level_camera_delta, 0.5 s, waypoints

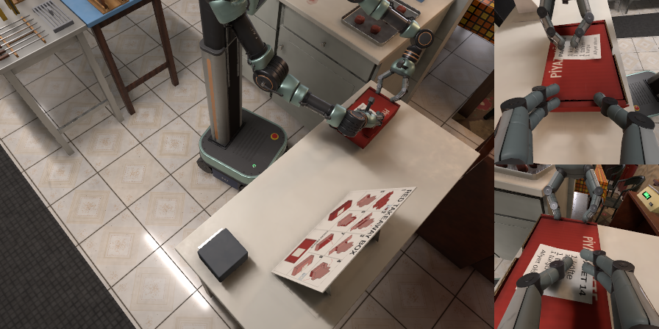R 499 1097 844, 59 55 58, 77 -19 -60, 11, tips 0 -14 145, 12 13 147, -12 15 147. L 572 1100 948, -44 70 -57, -69 14 71, 50, tips 0 34 145, 12 -33 146, -12 -33 147. Base. Camera 2024, 1 87 49, 100 -1 0

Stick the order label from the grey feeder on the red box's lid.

R495504504500500502501t500501500i500500500m500502502 L501507500501500500501t500500500i500500500m500499500 B500500500
